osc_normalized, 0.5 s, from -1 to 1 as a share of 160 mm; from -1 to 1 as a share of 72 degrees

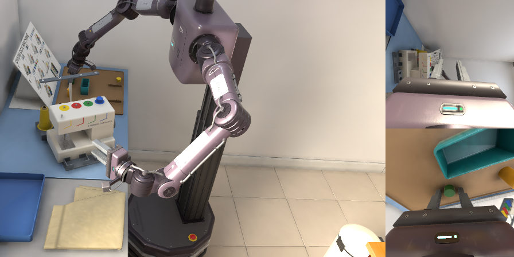R 500 -557 23, 24 -11 -97, 42 91 0, 42. L 485 394 380, 56 -83 0, 0 -1 100, 32. Base. Camera 627 1388 1282, -33 -72 -61, -94 28 18

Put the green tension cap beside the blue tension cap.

[-0.001, -0.003, 0.023, 0.000, 0.002, 0.000, 1.00, 0.000, 0.000, 0.000, 0.000, 0.000, 0.000, 0.41, 0.000, 0.000, 0.000]
